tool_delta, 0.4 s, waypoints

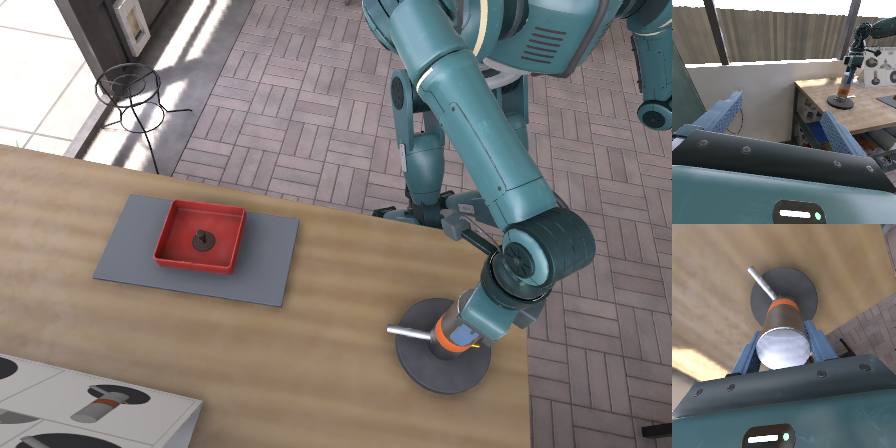R 217 557 185, 0 100 0, 60 0 80, 56. L 729 439 471, -43 7 -90, -88 22 43, 110. Base. Camera 1504, 5 86 50, 100 -6 0

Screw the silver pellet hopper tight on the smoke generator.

R501499499501500500515 L500500500 B500500500
